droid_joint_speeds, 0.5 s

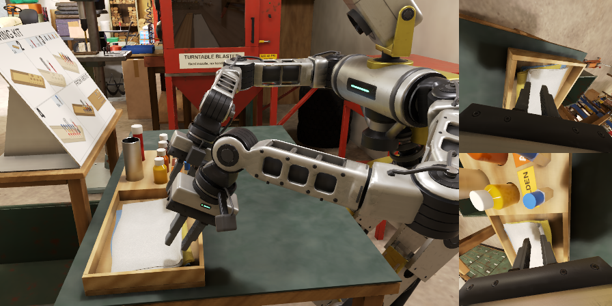R joints 91 9 -95 77 -114 74 -12, 572 17 62, 48 4 -88, -88 10 -47, 20. L joints 73 46 -68 86 -108 69 -60, 595 216 62, 45 -23 -87, 87 -9 48, 20. Torso joints 305. Base. Camera 649 778 453, -24 -90 -37, -96 26 -1

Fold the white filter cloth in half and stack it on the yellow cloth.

[0.13, 0.07, 0.08, 0.22, 0.10, 0.17, 0.08, 0.78, 0.09, 0.13, 0.06, 0.18, 0.10, 0.16, 0.05, 0.79, 0.000, 0.000, 0.000, 0.000]
